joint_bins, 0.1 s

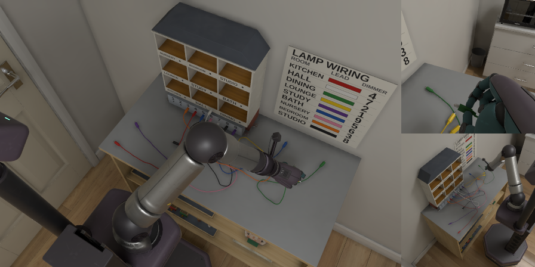R joints 34 44 5 106 60 -26 4, 540 -321 130, 50 -1 -86, -2 -100 0, 0, tips 17 35 106, 19 56 109, 7 45 63, -10 43 56, -22 42 51. Torso joints 735. Base. Camera -88 -370 1327, 43 30 -85, 51 -86 -5

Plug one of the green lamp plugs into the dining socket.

118 129 131 131 136 119 131 0 128 128 128 128 128 128 128 128 128 128 128 128 128 128 128 128 128 128 128
